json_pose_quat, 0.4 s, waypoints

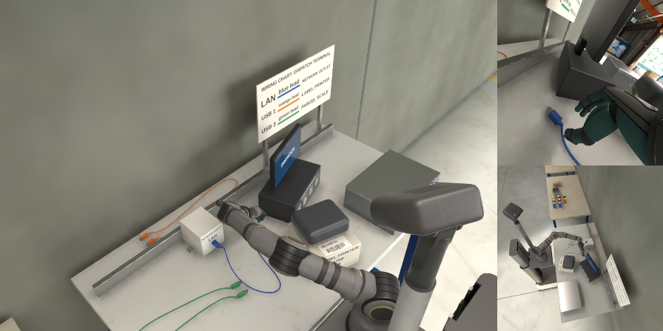R 599 -57 57, 26 -14 -96, -24 -97 8, 34, tips 13 16 104, 17 63 106, 4 63 105. Base. Camera -195 674 1219, 57 -52 -64, -70 -71 -4
{"arm": {"position": [0.599, -0.057, 0.057], "rotation": [0.055, 0.983, -0.112, 0.138], "gripper": 0.034, "thumb": [0.013, 0.016, 0.104], "index": [0.017, 0.063, 0.106], "middle": [0.004, 0.063, 0.105]}, "base": [0.000, 0.000, 0.000]}

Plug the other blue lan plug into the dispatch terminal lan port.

{"arm": {"position": [0.599, -0.058, 0.044], "rotation": [0.066, 0.982, -0.109, 0.141], "thumb": [0.012, 0.016, 0.104], "middle": [0.003, 0.063, 0.106]}}
